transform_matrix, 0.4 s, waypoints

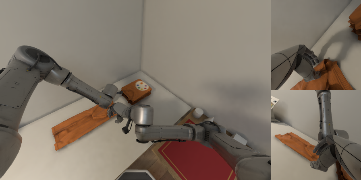R 426 123 136, 3 36 -93, 67 68 29, 30, tips 15 28 134, 25 74 136, 7 74 135, -11 74 131. L 626 249 24, -12 23 -97, -80 -60 -5, 30, tips 15 -28 134, 25 -74 136, 6 -74 136, -11 -74 131. Base. Head 0 46. Camera 136 1 670, 69 0 -72, 0 -100 0
right matrix: -0.737 0.675 0.034 0.426 0.639 0.681 0.358 0.123 0.219 0.286 -0.933 0.136; gripper: 0.030; thumb: 0.015 0.028 0.134; index: 0.025 0.074 0.136; middle: 0.007 0.074 0.135; ring: -0.011 0.074 0.131
left matrix: 0.593 -0.796 -0.118 0.626 -0.763 -0.603 0.232 0.249 -0.256 -0.047 -0.966 0.024; gripper: 0.030; thumb: 0.015 -0.028 0.134; index: 0.025 -0.074 0.136; middle: 0.006 -0.074 0.136; ring: -0.011 -0.074 0.131
base: 0.000 0.000 0.000
head: 0.001 0.805

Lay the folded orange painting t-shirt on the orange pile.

right matrix: -0.731 0.681 0.038 0.426 0.647 0.674 0.358 0.122 0.218 0.286 -0.933 0.137; ring: -0.011 0.074 0.132
left matrix: 0.592 -0.798 -0.113 0.626 -0.765 -0.600 0.233 0.249 -0.254 -0.051 -0.966 0.022; thumb: 0.015 -0.027 0.134
